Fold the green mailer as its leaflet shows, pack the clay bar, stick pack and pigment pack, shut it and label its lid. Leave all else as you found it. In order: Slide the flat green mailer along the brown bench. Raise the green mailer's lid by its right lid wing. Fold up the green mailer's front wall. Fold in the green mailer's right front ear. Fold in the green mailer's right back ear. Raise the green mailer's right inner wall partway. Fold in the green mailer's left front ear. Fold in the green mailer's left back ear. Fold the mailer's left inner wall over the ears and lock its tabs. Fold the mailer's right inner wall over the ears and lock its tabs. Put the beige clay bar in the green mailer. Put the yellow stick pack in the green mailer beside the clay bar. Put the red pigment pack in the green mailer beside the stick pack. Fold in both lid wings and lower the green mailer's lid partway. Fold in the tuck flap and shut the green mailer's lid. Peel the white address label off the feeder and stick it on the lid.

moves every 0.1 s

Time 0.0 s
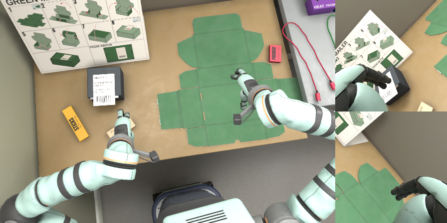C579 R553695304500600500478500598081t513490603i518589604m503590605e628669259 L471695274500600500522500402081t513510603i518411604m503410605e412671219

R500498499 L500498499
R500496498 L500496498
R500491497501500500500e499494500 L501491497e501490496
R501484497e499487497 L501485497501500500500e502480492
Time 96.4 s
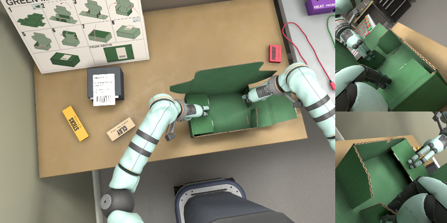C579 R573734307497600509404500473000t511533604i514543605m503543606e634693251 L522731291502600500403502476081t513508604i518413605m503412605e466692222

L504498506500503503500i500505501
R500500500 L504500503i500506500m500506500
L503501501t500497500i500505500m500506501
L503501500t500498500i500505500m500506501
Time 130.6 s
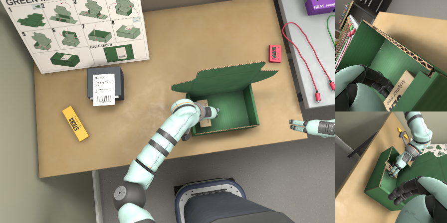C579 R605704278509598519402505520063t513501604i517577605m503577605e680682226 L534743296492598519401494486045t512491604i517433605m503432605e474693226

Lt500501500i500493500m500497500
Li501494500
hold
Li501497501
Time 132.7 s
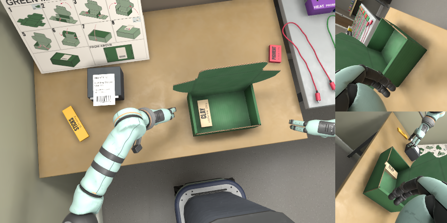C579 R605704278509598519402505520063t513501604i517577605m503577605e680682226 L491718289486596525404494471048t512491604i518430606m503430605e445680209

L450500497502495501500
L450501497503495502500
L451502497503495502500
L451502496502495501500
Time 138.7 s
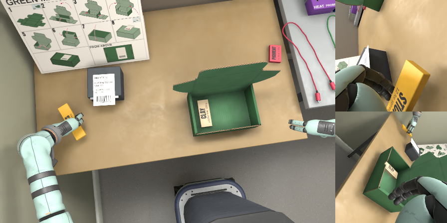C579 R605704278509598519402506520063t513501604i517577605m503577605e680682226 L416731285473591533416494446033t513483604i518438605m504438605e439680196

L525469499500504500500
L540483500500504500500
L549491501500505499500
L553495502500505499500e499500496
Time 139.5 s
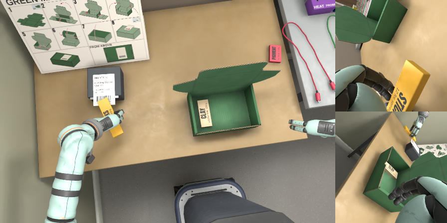C579 R605704278509598519402506520063t513501604i517577605m503577605e680682226 L455721287477591536410494457033t513483604i518438605m504438605e437678192

L553495501500505499500
L553495501501505500500
L553495501501505500500
L553495501500505499500
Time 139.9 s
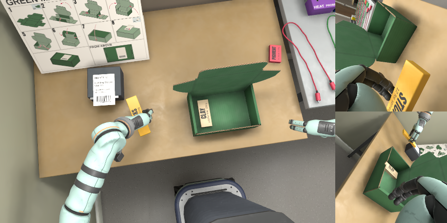C579 R605704278509598519402506520063t513501604i517577605m503577605e680682226 L479719288480590538407494464033t513483604i518438605m504438605e440681198

L552496501500505499500
L552497501500505499500
L552497501500504500500
L552498501500504500500
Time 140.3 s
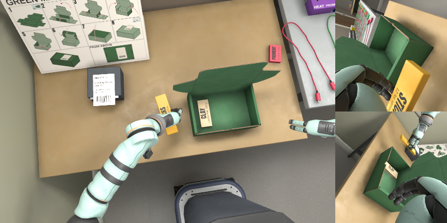C579 R605704278509598519402506520063t513501604i517577605m503577605e680682226 L502719290482590539405494470033t513483604i518438605m504438605e447684208

L552499503500505499500e527512525
L552499504500505499500e530512526
L551500506500505500500e532508526
L551501507500505500500
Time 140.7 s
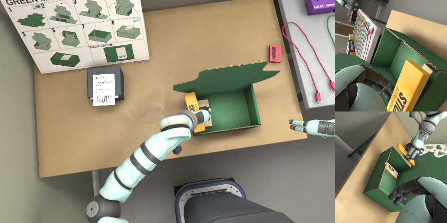C579 R605704278509598519402505520063t513501604i517577605m503577605e680682226 L526719292485591539403494477033t513483604i518438605m504438605e460688220

L551500508501504500500
L548502508501504500500
L537509506500504499500
L524518504
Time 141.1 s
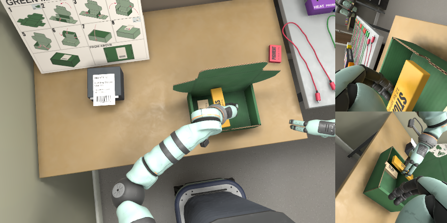C579 R606704278509598519402505520063t513501604i517577605m503577605e680682226 L546722296488591540402494484033t513483604i518438605m504438605e475690229

L511527502
L501533501
L498532501
L498528500
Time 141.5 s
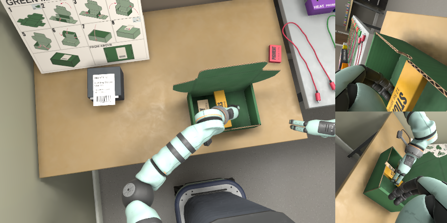C579 R605704278509598519402505520063t513501604i517577605m503577605e680682226 L549736298488591540401495484033t513483604i518438605m504438605e480695227

L499522500
L499516501t501490498i500507499m499505499
L499509500t501491499
Lt500492499i500506499m500504499
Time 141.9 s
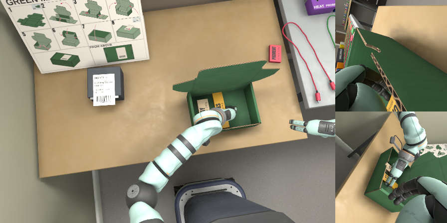C579 R606704278509598519402505520063t513501604i517577605m503577605e680682226 L549743298489591541401495484033t513484604i517438605m503438605e482698225

Lt501489498i500506499
Lt501487498i500507499
Lt501486497i500508498m500505499
L499499499500500500500
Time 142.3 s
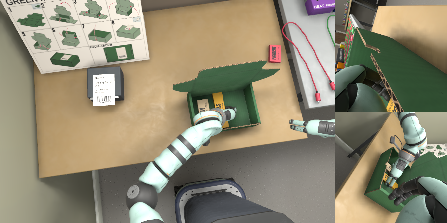C579 R605704278509598519402505520063t513501604i517577605m503577605e680682226 L549743298489591541401495484033t513484604i517439605m503439605e482698225

hold
hold
hold
L499498499
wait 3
Lt501487498i500507499
Lt500494499i500504499m500502499
Lt500501500i499500500m500499500
Li500499500
Lt500501500i500498500m500498500
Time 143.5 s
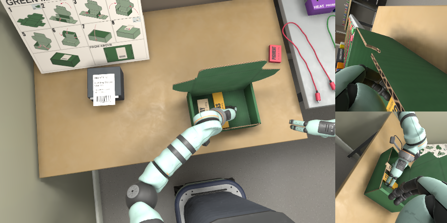C579 R605704278509598519402505520063t513501604i517577605m503577605e680682226 L549743298489591541401495484036t513486604i517437605m503437605e482698225

Lt500502500i500498500m500498500
Lt500503500i500497500m500496500
Lt500504500i500496500m500495500
hold
hold
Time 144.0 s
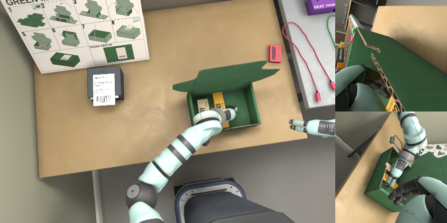C579 R605704278509598519402505520063t513501604i517577605m503577605e680682226 L549743298489591541401495484044t512489604i517433605m503432605e482698225

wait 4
Lm501500500
hold
hold
L498487498
L498474497
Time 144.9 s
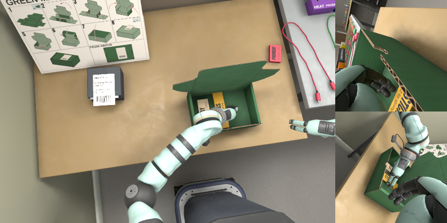C579 R606704278509598519402505520063t513501604i517577605m503577605e680682226 L549740298489591541401495484046t512490604i518432605m504431605e481697226

L499463495
L497457494
L489460489499498500500
L479467484497496499500
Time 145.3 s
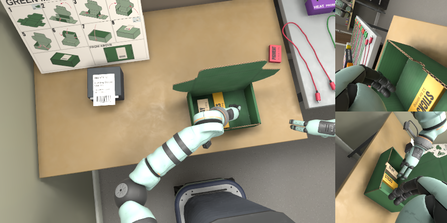C579 R606704278509598519402505520063t513501604i517577605m503577605e680682226 L546723294488591540402495482046t512490604i518432605m504431605e475691228

L469475478496494499500
L462482474495492499500
L459485473494492498500
L459485472494492498500
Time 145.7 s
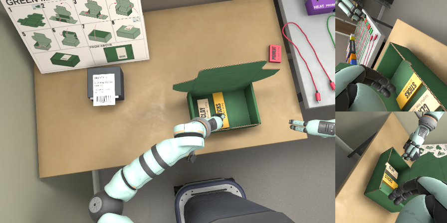C579 R605704278509598519402505520063t513501604i517577605m503577605e680682226 L530715283486594532404496471046t512490604i518432605m504431605e460687221

L459485472495491498500e467488474
L459485472494491499500e468487471
L459485473494492499500e469482471
L459485473494492498500
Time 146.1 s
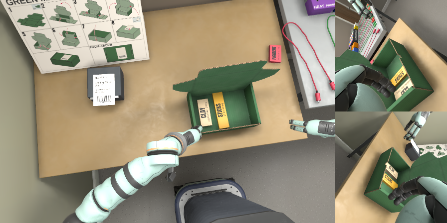C579 R605704278509598519402505520063t513501604i517577605m503577605e680682226 L512709271485596523409495460046t512490604i518432605m504431605e445680208

L459485472494492498500
L462486474495492499500
L477491484497495499500
L492497494498498500500
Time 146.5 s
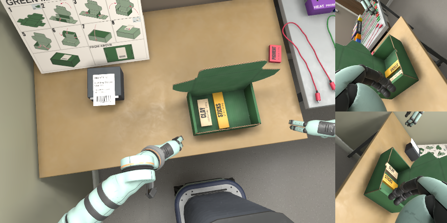C579 R605704277509598519402505520063t513501604i517577605m503577605e680682226 L499704262486598516412495452046t512490604i518432605m504431605e434670194

hold
hold
hold
hold
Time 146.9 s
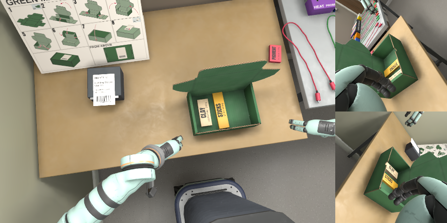C579 R605704278509598519402505520063t513501604i517577605m503577605e680682226 L499704262485598515413494452046t512490604i518432605m504431605e434670194

B504500500
B516500500
B530500501
B540499501
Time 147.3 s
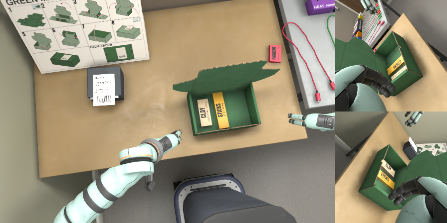C579 R604704285509598520402505520063t513501604i517577605m503577605e679682233 L498704269485598516413494451046t512490604i518432605m504431605e433670201

B540499501
B532500500
B517500500
hold
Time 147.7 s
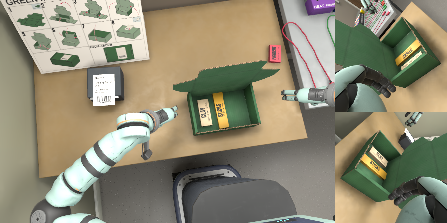C579 R602705300509598518402506519063t513501604i517577605m503577605e677682246 L496705284485598514413494451046t512490604i518432605m504431605e431670214

hold
hold
L500501504
hold
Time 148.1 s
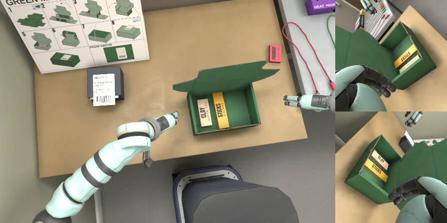C579 R602704297509598519402505519063t513501604i517577605m503577605e677682246 L496704281485598515413494451046t512490604i518432605m504431605e431670213

hold
hold
hold
hold
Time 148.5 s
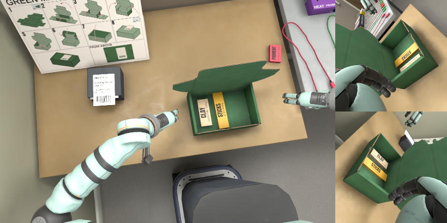C579 R602704298509598519402505519063t513501604i517577605m503577605e677682246 L496704282485598515413494451046t512490604i518432605m504431605e431670214

R509514510502499500500
R516529525504498500500
R516530532504498499500
R513524535504498499500
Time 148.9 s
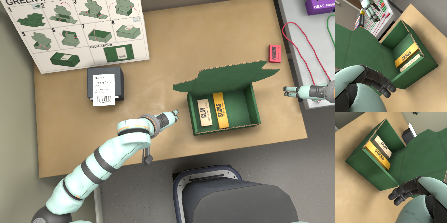C579 R608715309509597523402505517063t513501604i517577605m503577605e675688244 L496704282485598515413494451046t512490604i518432605m504431605e431670214

R508515539505498499500e481513514
R502507543506497499500e477509522
R499502547505497499500e475504527
R498501548505498499500
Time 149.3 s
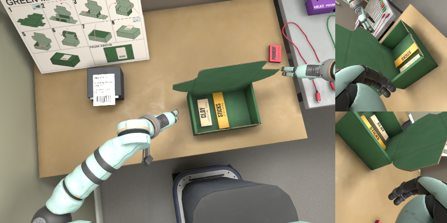C579 R609719329509595530401505513063t513501604i517577605m503577605e665691253 L496704282485598515413494451046t512490604i518432605m504431605e431670214

R495503548505498499500
R492505547506498499500
R491508544506498499500
R491513539506498499500
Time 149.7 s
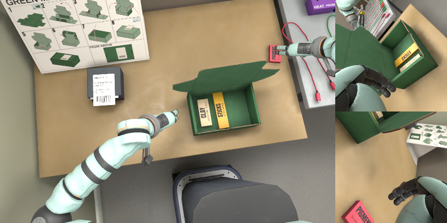C579 R606723350508593537401505510063t513501604i517577605m503577605e652690265 L496704282485598515413494451046t512490604i518432605m504431605e431670214

R493525525505498499500
R497534511505498499500
R500523503
hold
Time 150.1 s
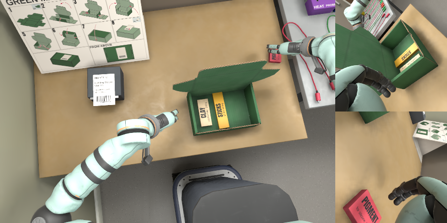C579 R604734355508591541400505508063t513501604i517577605m503577605e643692268 L496704282485598515413494451046t512490604i518432605m504431605e431670214

R500499499
hold
R500500499t500502500i500498500m500498500
R500508499t500504500m500499500
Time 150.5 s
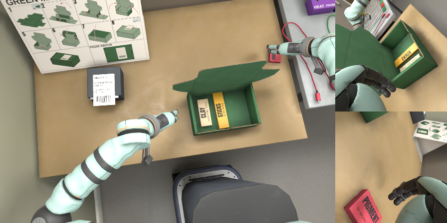C579 R604735355508591542400506508062t513502604i517576605m503577605e643692268 L496704282485598515413494451046t512490604i518432605m504431605e431670214

R500517499t500509500i500496500m500497500
R500520499t500502500i500499500m500499500
R501517499t500499500m500499500
R501509499
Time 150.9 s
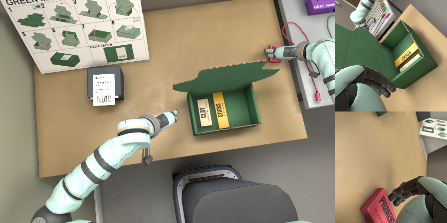C579 R604744355508591541400505508057t513505604i517574605m503575605e640694267 L496704282485598515413494451046t512490604i518432605m504431605e431670214

R500502499
hold
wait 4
R501497500
hold
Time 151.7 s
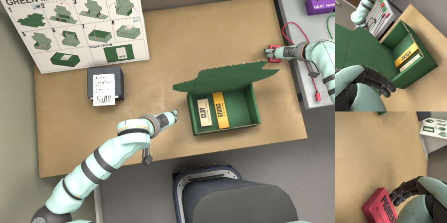C579 R604744355508591542400506508058t513504604i517575605m503575605e640694267 L496704282485598515413494451046t512490604i518432605m504431605e431670214

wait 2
Rt500505500i500496500m500495500
hold
Rt500505500i500496500m500495500
Rt500505500i500496500m500495500
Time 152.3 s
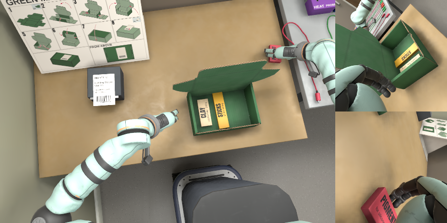C579 R604744355508591542400506508050t513508604i517571605m504571605e640694268 L496704282485598515413494451046t512490604i518432605m504431605e431670214

Rt500504500i501495500m500495500
Rt500504500m500495500
Rt500504500i500495500m500495500
Rt500499500i500495500m499500500
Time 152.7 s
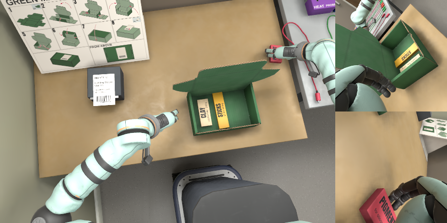C579 R604744355508591542400506508042t513511605i518566606m504566605e640694268 L496704282485598515413494451046t512490604i518432605m504431605e431670214

Rt500501500i500499500m500499500
Rt500507499i500497499
Rt501513498i500495499m500496499
Rt501515498i500492499
Rm500495499
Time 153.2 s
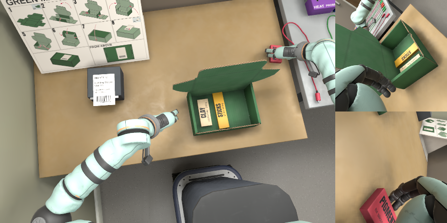C579 R604744355508591542400506508039t513513604i518565605m503565605e640694268 L496704282485598515413494451046t512490604i518432605m504431605e431670214

Rt501514498i499490499m500494499
hold
hold
hold
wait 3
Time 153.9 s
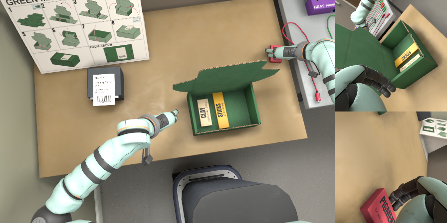C579 R604744355508591542400506508039t513513604i517565605m503565605e640694268 L496704282485598515413494451046t512490604i518432605m504431605e431670214

R500495499
R500489498
R500482498
R500475499
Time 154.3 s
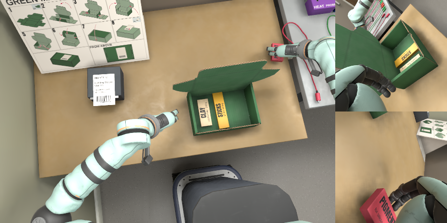C579 R604738355508591542400506508039t513513604i517565605m503565605e642693267 L496704282485598515413494451046t512490604i518432605m504431605e431670214

R501477499
R501488499
Rt500514498
R500499499
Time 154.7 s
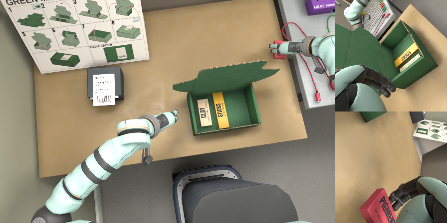C579 R604734355508591542400506508039t513513604i517565605m503565605e643692268 L496704282485598515413494451046t512490604i518432605m504431605e431670214

hold
hold
R501482496
R502466492
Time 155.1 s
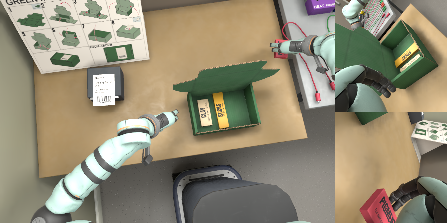C579 R605729354508591542400506508039t513513604i517565605m503565605e645691268 L496704282485598515413494451046t512490604i518432605m504431605e431670214

R505464484
R507469478
R505481484
R502493494
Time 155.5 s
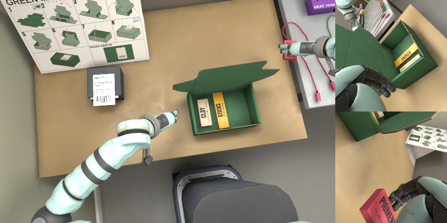C579 R607719348508590542400506508039t513513604i517565605m503565605e653689264 L496704281485598515413494451046t512490604i518432605m504431605e431670214

hold
hold
R500499499
hold
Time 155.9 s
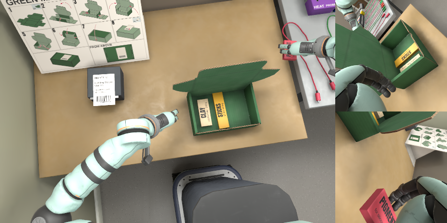C579 R606719348508591541400506508039t513513604i517565605m503565605e653689264 L496704282485598515413494451046t512490604i518432605m504431605e431670214

hold
R501499498
hold
hold
hold
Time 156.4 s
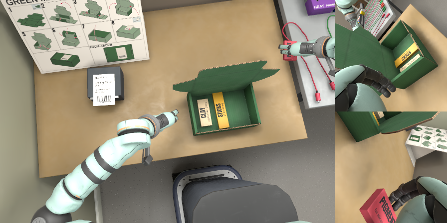C579 R607719348508591542400506508039t513513604i517565605m503565605e653690264 L496704282485598515413494451046t512490604i518432605m504431605e431670214

B496500500
B483499499
B468499498
B458499498
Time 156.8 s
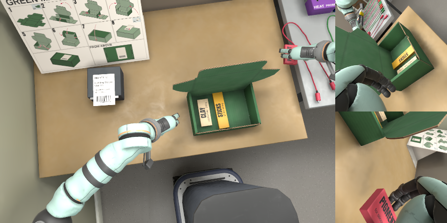C579 R608721342509591541400506508039t513513604i517565605m503565605e656690256 L497705277485598514413494452046t512490604i518432605m504431605e433670207

R501493491 B457498498
B466498499
B482500499
R498506510499500500500
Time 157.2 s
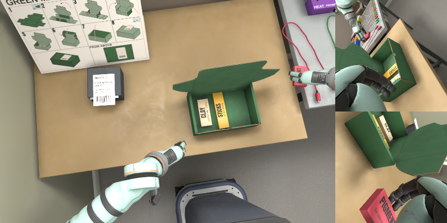C579 R612717323508590543400505509039t513513604i517565605m503565605e658690242 L502703258485597516412494452046t512490604i518432605m504431605e436670193

hold
hold
hold
hold
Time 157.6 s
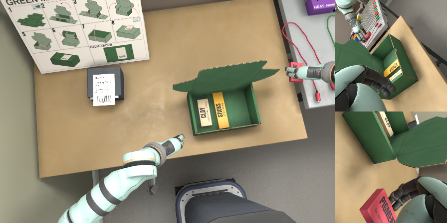C579 R611720328509591541401506509039t513513604i517565605m503565605e658690242 L500705263485598515412494452046t512490604i518432605m504431605e435670194

hold
hold
hold
hold
